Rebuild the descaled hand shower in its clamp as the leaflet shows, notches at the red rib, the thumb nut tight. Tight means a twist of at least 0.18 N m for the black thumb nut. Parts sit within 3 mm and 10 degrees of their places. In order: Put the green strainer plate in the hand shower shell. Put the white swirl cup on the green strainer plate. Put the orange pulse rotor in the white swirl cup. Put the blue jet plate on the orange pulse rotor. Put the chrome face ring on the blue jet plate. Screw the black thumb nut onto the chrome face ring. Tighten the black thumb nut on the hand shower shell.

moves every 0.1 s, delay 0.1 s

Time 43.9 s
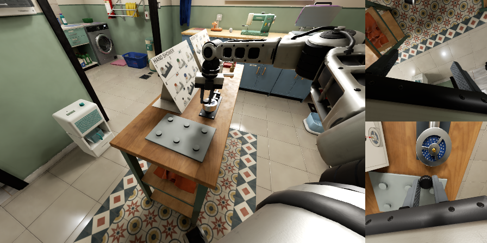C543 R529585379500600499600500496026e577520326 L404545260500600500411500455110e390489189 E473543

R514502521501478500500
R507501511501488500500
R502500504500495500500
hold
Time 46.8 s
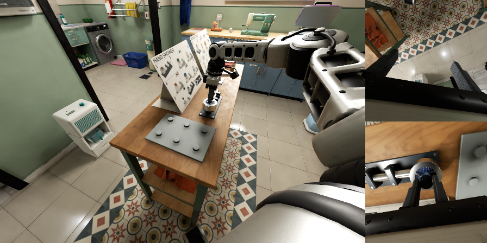C543 R536588389500600500456500410026e572520328 L404544260500600500411500455110e391488189 E473543

R500501500500560500500
R500501500500560500500
R500501500500560500500e498496500
R500501500500560500500
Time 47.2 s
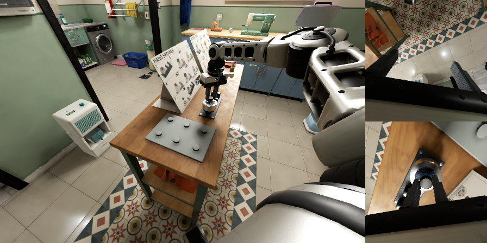C543 R536588389500600500403500477026e572520328 L404545260500600500411500455110e390488189 E473543

R500501500500560500500
R499501500500560501500
R499501500500561501500
R499501500500561500500
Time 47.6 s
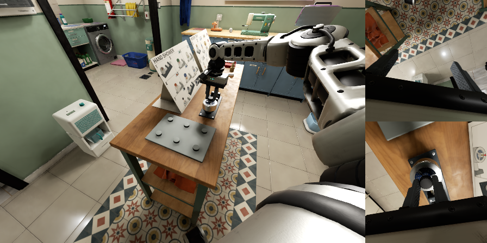C543 R536589389500600500421500561026e572519328 L404545260500600500411500455110e390489189 E473543

R499501500500560500500
R499501500500560501500
R499501500500560501500
R499501500500560500500
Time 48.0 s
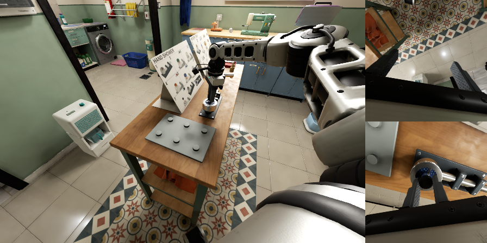C543 R536589389500600500486500599026e572519328 L404545260500600500411500455110e390489189 E473543

R499501500500556500500
R499501501500536500500
R499501501500514500510
R499501501501502500509
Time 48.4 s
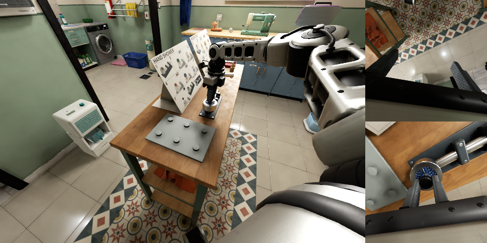C543 R536589389500600500565500576026e572519328 L404545260500600500411500455110e390489189 E473543

hold
hold
R500499500500496500500
R500500500500475500500
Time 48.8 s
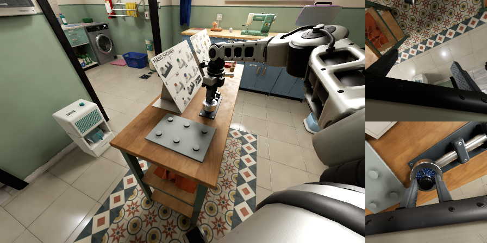C543 R536589389500600500567500574035e572519328 L404545260500600500411500455110e390489189 E473543

R500500500500452500500
R501500500500441500500e500501501
R500500500500440500500
R500500500500439500500
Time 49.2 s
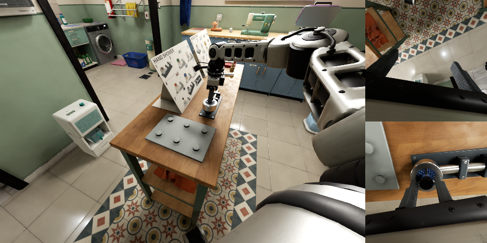C543 R536589389500600500526500596035e572520328 L404545260500600500411500455110e390489189 E473543

R500501499500439500500
R500500500500439500500e500501500
R500500500500439499500
R500500500500439500500
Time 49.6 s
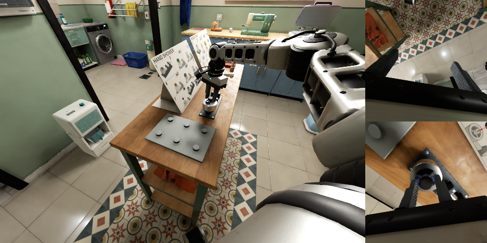C543 R536589389500600500433500574035e573521328 L404545260500600500411500455110e390489189 E473543

R500500500500439500500
R500500500500439500500e500501500
R500500500500439500500
R500500500500439500500
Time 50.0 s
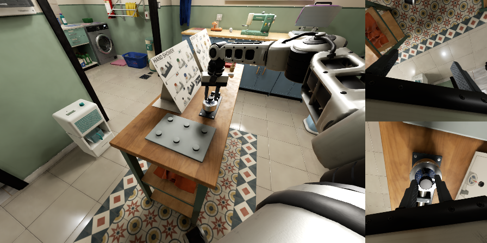C543 R536589389500600500400500493035e573522328 L404544260500600500411500455110e390489189 E473543

R500500500500439500500e500501500
R500500500500439500500
R499500500501439500500
R500501500500439499500e499501500
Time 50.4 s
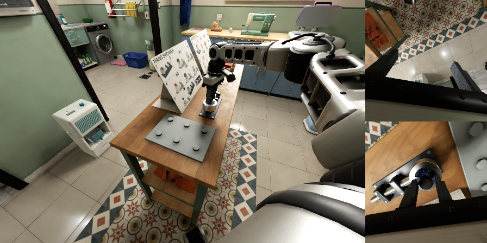C543 R536589389500600500434499425035e573523328 L404545260500600500411500455110e390488189 E473543

R501500500500439499500
R500499500500439500500
R500500500500439500500
R500501500500440500500e500501500
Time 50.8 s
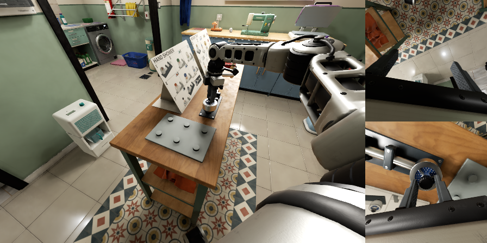C543 R536589389500600500529500404035e573524328 L404545260500600500411500455110e390489189 E473543

R500500500500440500500
R500499500500439500500
R500500500500439500500e501500499
R500501500500439500500
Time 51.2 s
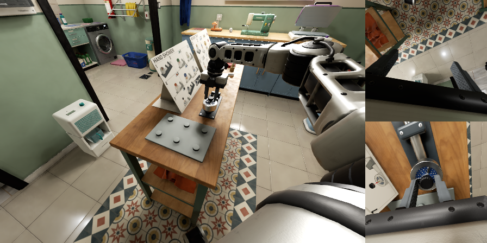C543 R536589389500600500593500462035e574525328 L404545260500600500411500455110e390489189 E473543

R500500500500443500500
R500500500500464500500
R500500500500486501500
hold
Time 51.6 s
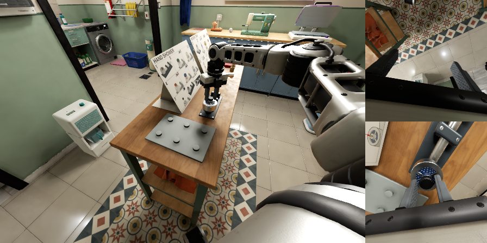C543 R536589389500600500593500536035e574526328 L404545260500600500411500455110e390489189 E473543

hold
R500500501500501500486
hold
hold
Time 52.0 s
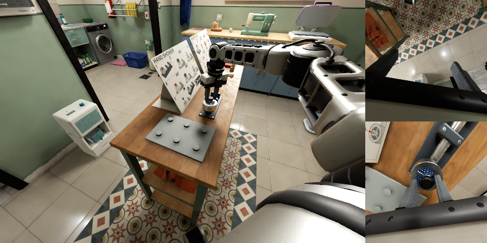C543 R536589389500600500593500538035e574526328 L404545260500600500411500455110e390489189 E473543

hold
R500500500500504500492
R500500500500525500500e499495500
R500500500500547500500
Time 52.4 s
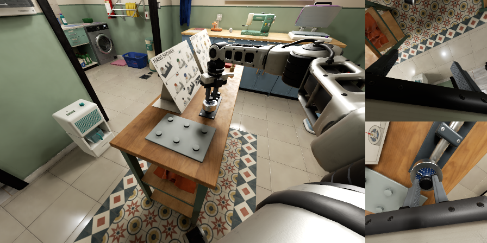C543 R536589389500600500595500532026e574526328 L404545260500600500411500455110e390489189 E473543

R500500500500558500500
R500500500500561500504
R499500500500561500500e499497500
R499500500500561500500
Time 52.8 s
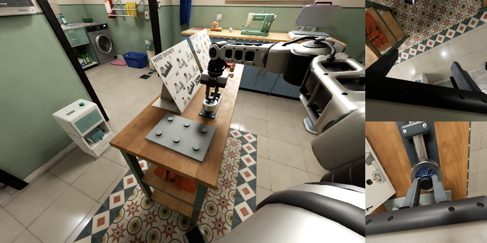C543 R536589389500600500586500450026e574524328 L404544260500600500411500455110e391488189 E473543

R499500500500561500500
R499500500500561500500e499498500
R499500500500561500500
R499500500500561500500
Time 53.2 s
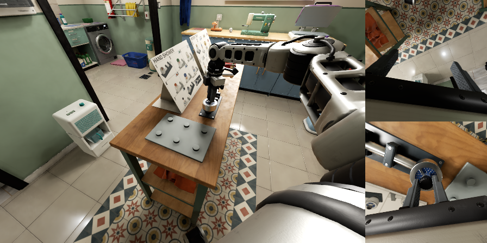C543 R536589389500600500515500401026e573524328 L404545260500600500411500455110e390489189 E473543

R499500500500561501500e499498501
R499500500500561501500
R499500500500561500500
R499500500500561500500e499498500
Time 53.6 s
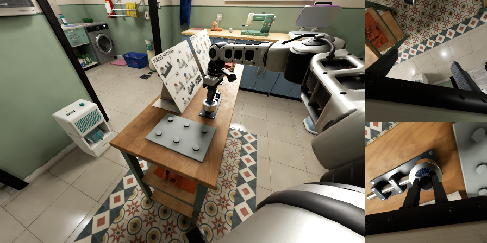C543 R536589389500600500432500427026e573523328 L404545260500600500411500455110e390489189 E473543

R499500500500561500500
R499500500500561501500e499495500
R499500500500561501500
R499500500500560500500
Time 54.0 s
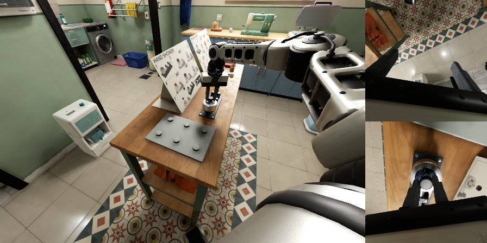C543 R536589389500600500400500507026e573522328 L404544260500600500411500455110e390488189 E473543

R499500500500561500500
R500500500500561500500e499497500
R500500500500561500500
R500500500500561500500e498495500
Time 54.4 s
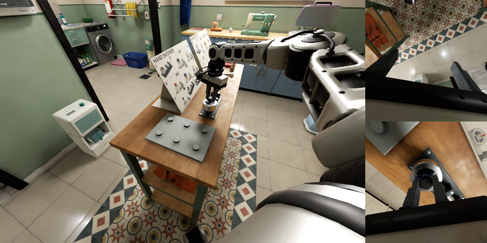C543 R536589389500600500443500582026e572521328 L404544260500600500411500455110e390489189 E473543

R500500500500561500500
R500500500500561500500
R500500500500561500500e499495499
R500500500500557500500
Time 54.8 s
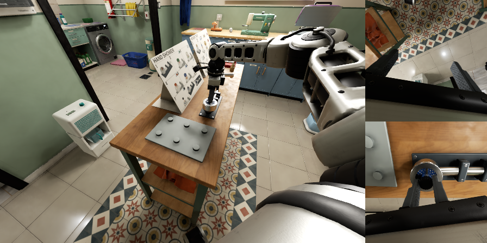C543 R536589389500600500529500596026e572520328 L404544260500600500411500455110e390488189 E473543

R500500500500536500500
R500500500500514500510
hold
hold
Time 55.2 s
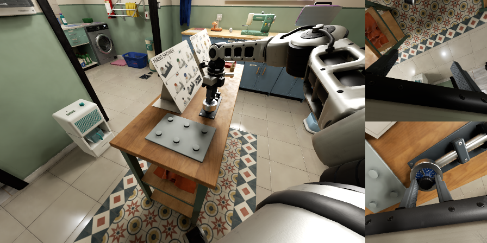C543 R536589389500600500567500574036e572519328 L404545260500600500411500455110e390488189 E473543

hold
R500500500500495500500
R500500500500475500500
R500500500500453500500
R500501500500441500500e501503500
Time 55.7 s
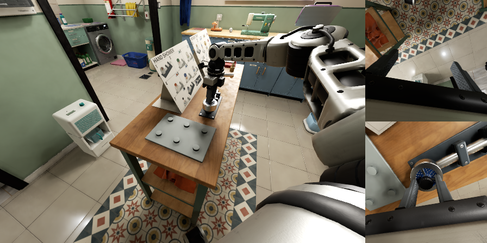C543 R536589389500600500555500584036e572519328 L404545260500600500411500455110e390489189 E473543

R500501500500439500500
R500500500500439500500
R500500500500439500500e501500499
R500500500500439500500
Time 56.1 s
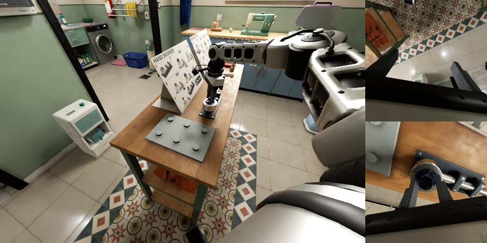C543 R536589389500600500471500596036e572521328 L404545260500600500411500455110e390489189 E473543

R500500500500439500500
R501500500500439500500
R500500500500439500500e501500499
R499500500500439500500
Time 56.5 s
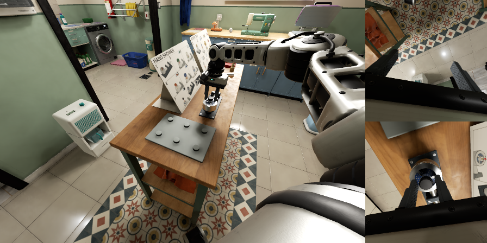C543 R536589389500600500407500537036e573522328 L404545260500600500411500455110e390489189 E473543

R499500500500439500500
R500500500500439500500
R501500500500439500500e500500500
R500500500500440500500
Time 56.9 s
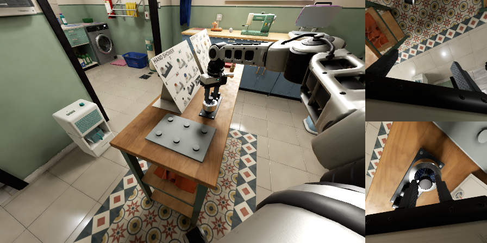C543 R536589389500600500413500450036e573523328 L404545260500600500411500455110e390489189 E473543

R500499500500440500500
R500501500500439500500
R500500500501439500500e501500500
R500500500501439500500
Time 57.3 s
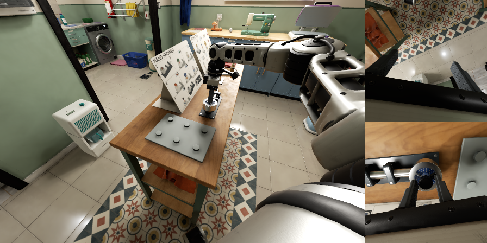C543 R536589389500600499484499401036e573524328 L404544260500600500411500455110e390489189 E473543

R500499500500439500500
R501500500500439499500
R500501500500439500500e500501500
R500500500500439500500
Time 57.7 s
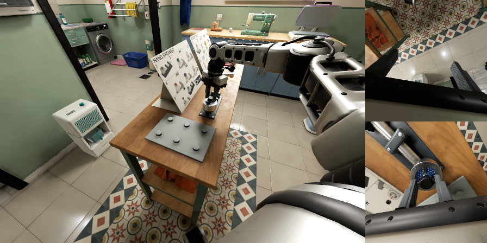C543 R536589389500600500559500419036e574524328 L404544260500600500411500455110e391488189 E473543

R500500500500439500500
R500500500500439500500e501501499
R500500500500443500500
R500500500501464500500
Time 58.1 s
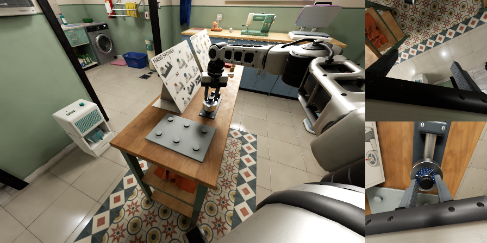C543 R536589389500600500600500507036e574525328 L404545260500600500411500455110e390489189 E473543

R500501500500487500500
R500500501500498500500
hold
R500500500500500500485
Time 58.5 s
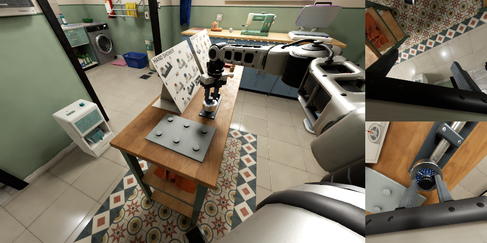C543 R536589389500600500592500538036e574526328 L404545260500600500411500455110e390489189 E473543

hold
hold
hold
R500500500500504500493
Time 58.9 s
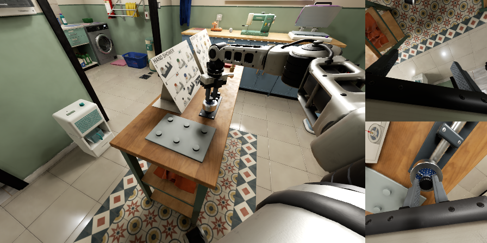C543 R536589389500600500592500538026e574526328 L404545260500600500411500455110e390489189 E473543

R500500500500525500500e499497500
R500500500500548500500
R500500500500559500500
R500500500500560500500e500496499
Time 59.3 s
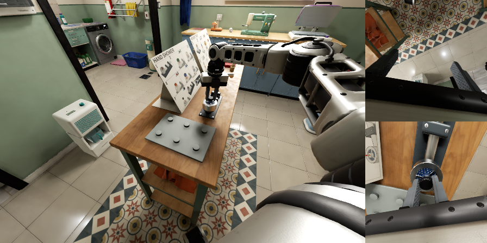C543 R536589389500600500600500492026e573525328 L404544260500600500411500455110e390488189 E473543

R499500500500561500500
R499500500500561500500
R499500500500561500500
R499500500500561500500e499497500
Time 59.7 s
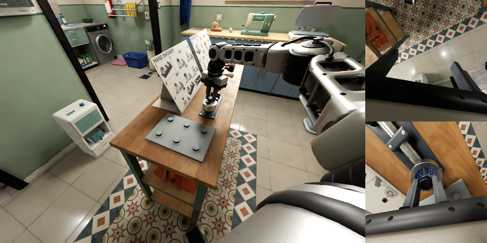C543 R536589389500600500557500418026e573524328 L404544260500600500411500455110e390488189 E473543

R499500500500561500500
R499500500500561500500
R499500500500561500500e499498500
R499500500500561500500
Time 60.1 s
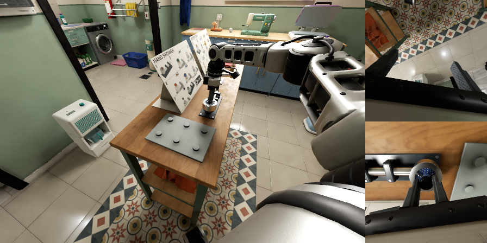C543 R536589389500600500471500404026e573524328 L404545260500600500411500455110e390489189 E473543

R499500500500561500500
R499500500500561500500e499497500
R499500500500560500500
R499500501500560500500
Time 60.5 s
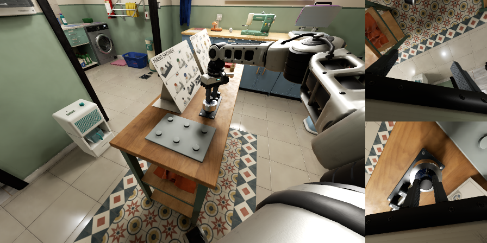C543 R536589389500600500412500453026e573523328 L404544260500600500411500455110e390488189 E473543

R499500501501561500500e499496500
R499500501501561500500
R500500501500561500500
R500500500500561500500e499496500
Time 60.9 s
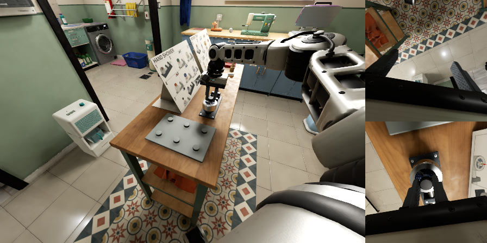C543 R536589389500600500413500549026e573521328 L404544260500600500411500455110e390488189 E473543

R500500500500561500500
R500500500500561500500
R500500500500561500500
R500500500500561500500e498495500
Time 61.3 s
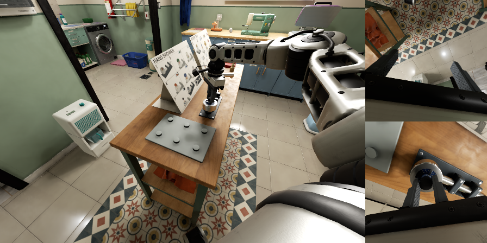C543 R536590389500600500484500599026e572521328 L404545260500600500411500455110e390489189 E473543

R500500500500561500500
R500500500500557500500
R500500500500536500500
R500500500500514500510
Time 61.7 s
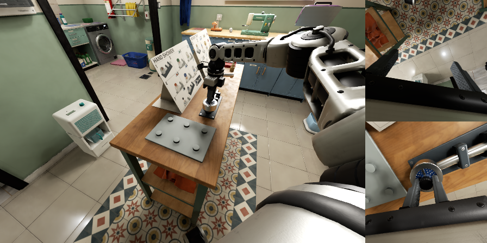C543 R536589389500600500562500578026e572519328 L404545260500600500411500455110e390489189 E473543

hold
R500500500500496500500
R500500500500475500500
R500500500500452500500e500500500
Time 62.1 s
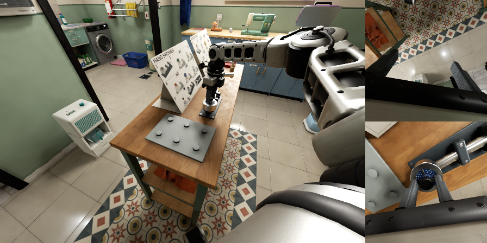C543 R536589389500600500561500579036e572519328 L404545260500600500411500455110e390489189 E473543

R500500500500441500500
R500500500500439500500
R501501499500439500500
R500500500500439500500e501501499
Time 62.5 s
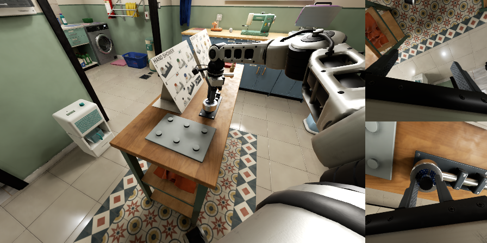C543 R536590389500600500481500598036e572521328 L404545260500600500411500455110e390489189 E473543

R500500500500439500500
R499499501500439500500
R500500500500439500500e500501500
R500500500500439500500
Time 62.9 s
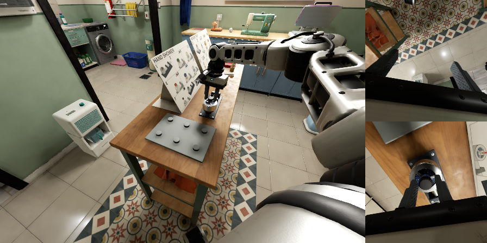C543 R536589389500600500411500546036e573522328 L404544260500600500411500455110e390489189 E473543

R500500500500439500500
R501501500500440500500
R500500500500440500500e501501499
R500500500501439500500
